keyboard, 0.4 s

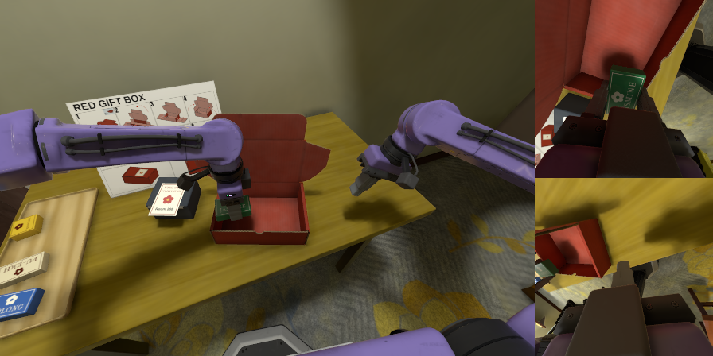R 229 423 337, -34 94 -1, 94 34 -1, 0. L -84 450 304, 0 100 0, 20 0 -98, 51. Base. Camera 569, 0 75 66, 100 0 0

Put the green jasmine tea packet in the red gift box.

L> d37 s2 e7 x3
